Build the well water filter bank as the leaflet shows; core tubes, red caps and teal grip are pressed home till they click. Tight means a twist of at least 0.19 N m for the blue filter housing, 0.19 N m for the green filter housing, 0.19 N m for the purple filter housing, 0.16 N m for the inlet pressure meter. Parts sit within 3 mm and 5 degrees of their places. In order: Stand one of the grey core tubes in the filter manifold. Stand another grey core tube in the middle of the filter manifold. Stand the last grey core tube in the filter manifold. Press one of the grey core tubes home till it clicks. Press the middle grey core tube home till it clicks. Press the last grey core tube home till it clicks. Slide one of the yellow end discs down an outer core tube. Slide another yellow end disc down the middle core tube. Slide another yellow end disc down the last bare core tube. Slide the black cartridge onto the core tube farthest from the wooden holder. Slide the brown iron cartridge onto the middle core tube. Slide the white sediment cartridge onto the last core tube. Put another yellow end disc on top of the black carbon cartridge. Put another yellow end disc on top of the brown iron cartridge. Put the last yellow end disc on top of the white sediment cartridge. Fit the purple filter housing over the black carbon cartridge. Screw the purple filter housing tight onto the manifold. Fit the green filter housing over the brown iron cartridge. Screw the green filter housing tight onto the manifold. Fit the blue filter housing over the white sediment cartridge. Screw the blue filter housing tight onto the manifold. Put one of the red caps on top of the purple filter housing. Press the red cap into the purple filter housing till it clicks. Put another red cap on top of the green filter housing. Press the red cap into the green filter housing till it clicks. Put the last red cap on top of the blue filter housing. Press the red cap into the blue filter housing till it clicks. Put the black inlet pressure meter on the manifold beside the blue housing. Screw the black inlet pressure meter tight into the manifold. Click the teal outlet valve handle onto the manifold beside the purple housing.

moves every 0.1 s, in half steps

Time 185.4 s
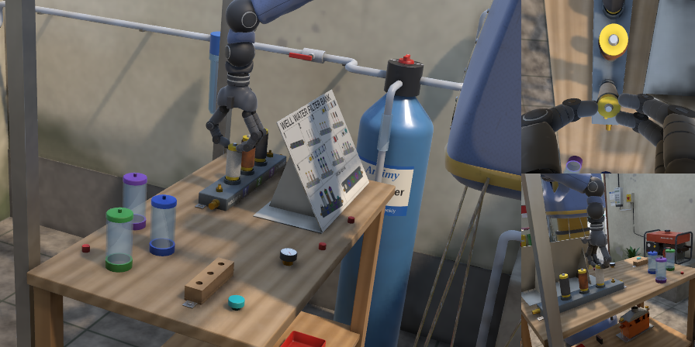C520 R493665739502600499592498460027t500473658i515524660m485523660e581523762

Rt500494500i500506500m500507500
Rt500496500
Rt500498500
R501494499
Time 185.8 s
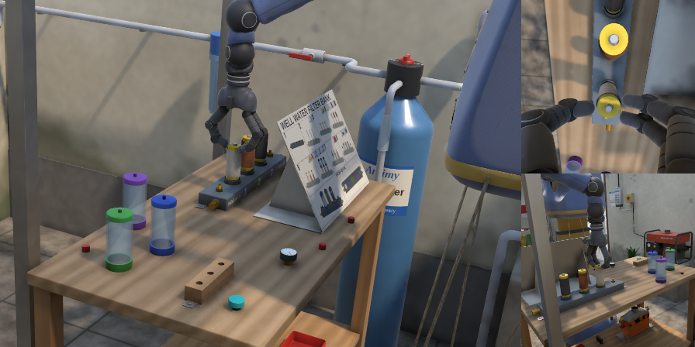C520 R493666739502600499592498460039t500468658i515530660m485530660e581523762

R501484499
R500472497
R502466496
R503468497
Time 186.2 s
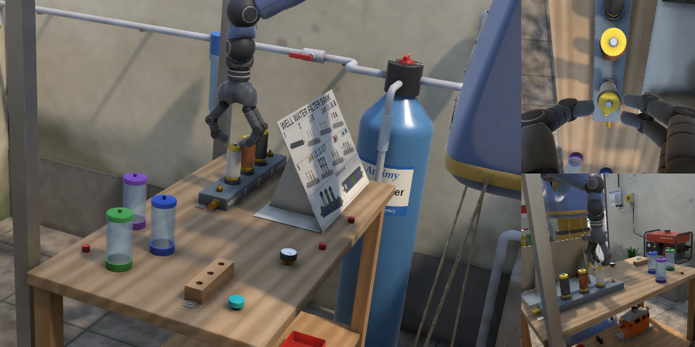C520 R493662739502600499592498460040t500468658i515530660m485530660e583521763

R501478499
hold
hold
hold
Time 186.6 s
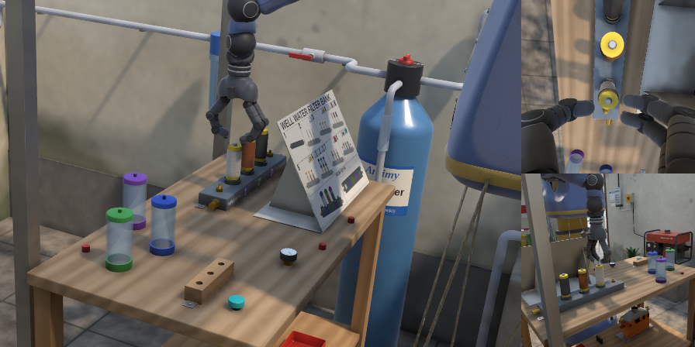C520 R493659739502600499592498460040t500468658i515530660m485530660e583520763

Rt500499501i500500501m500501501
Rt500493508i500507507m500507507
Rt500476518i500525517m500526517
Rt500454519i500546518m500546518
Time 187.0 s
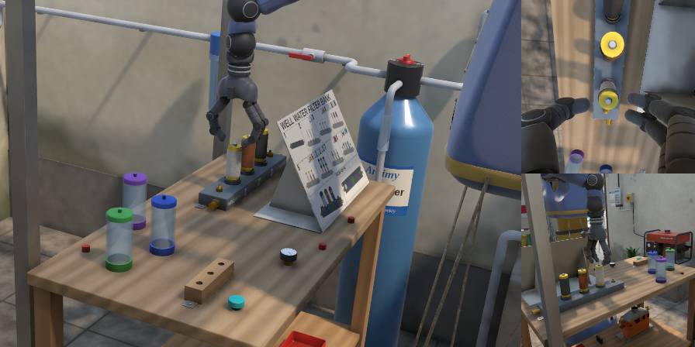C520 R493659739502600499592498460069t500454671i515546672m485546672e583520763

Rt500454512i500551511m500551511
Rt500463501m500535502
Rt500481497i500517498m500517498
hold
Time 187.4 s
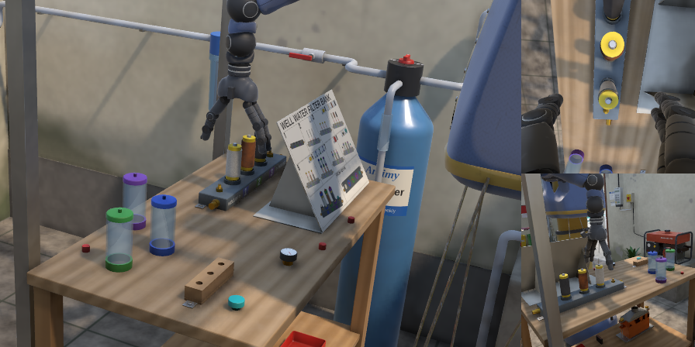C520 R493659739502600499592498460152t500409677i515589678m485589678e583520763

hold
R487496480t500504500i500496500m500496500e479500489
R469494460t500513500i500488500m500488500e463498480
R457490447i500488500m500488500
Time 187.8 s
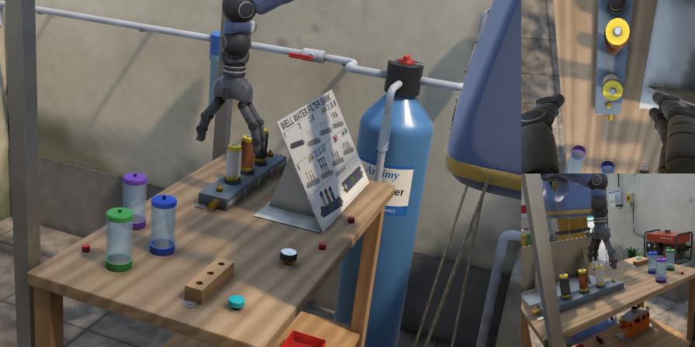C520 R490659736502600499592498460149t500413677i515585679m485585679e579519761

R452490441t500510499i500489499m500489499
R450490440t500507500i500489500m500489500
R452490441t500506500i500489500m500489500
R453490443t500506500i500488500m500488500
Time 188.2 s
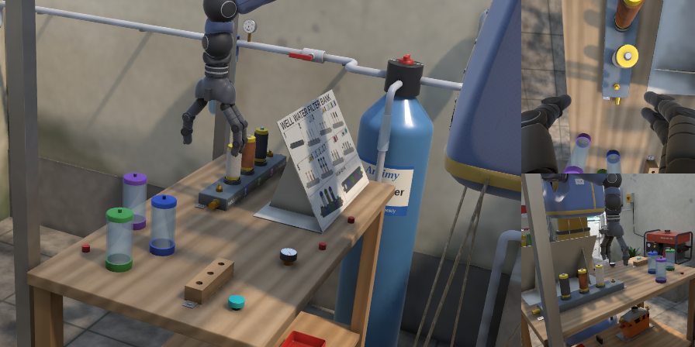C520 R478657723502600499592498460120t500426677i515569678m485568678e568520754

R452490441t500506500i500488500m500489500
R450490440500500503500t500507500i500488500m500489500e448502461
R450492440t500508500i500488500m500488500
R450492440t500509500i500488500m500488500
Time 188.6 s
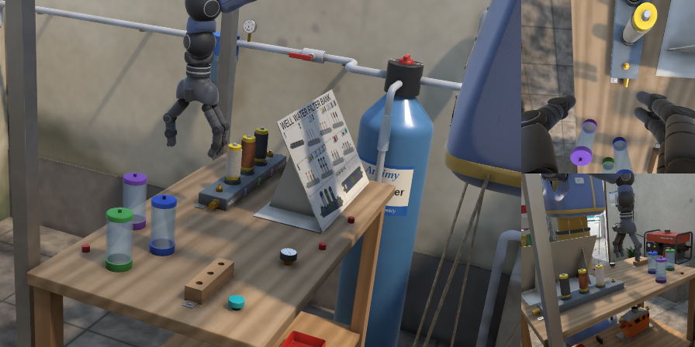C520 R467656711501600499592498460098t500434677i515554678m485555678e557519746

R452494438t500509500i500488500m500488500
R450488440t500509500i500495500m500495500
R452488441501500501500t500509500i500495500m500495500
R452490441t500509500m500497500
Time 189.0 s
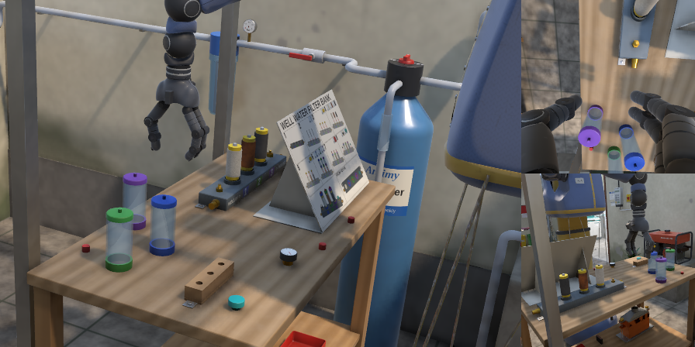C520 R455654699501600500592499460079t500445677i515546678m485547678e547521737

R452490441t500510500
R450490440t500501500i500497500m500498500e452506444
R450490440t500503499i500495499m500495499e452502441
R452490441t500501500i500499500m500499500
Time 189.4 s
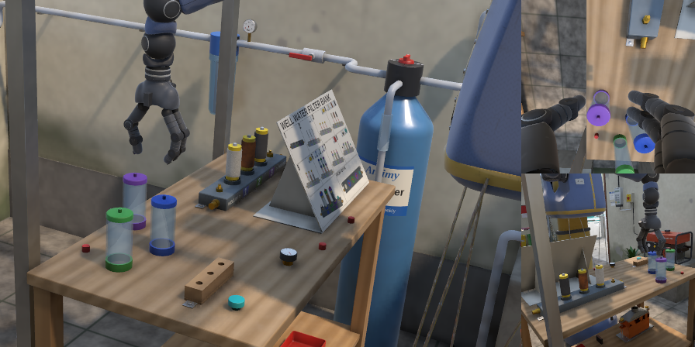C520 R444653687501600500592499460069t500451677i515542678m485543678e537522725

R453490443t500505500i500499500m500498500
R459498446t500503500i500502500m500502500
R465504456500500503500i500502500
R480512475
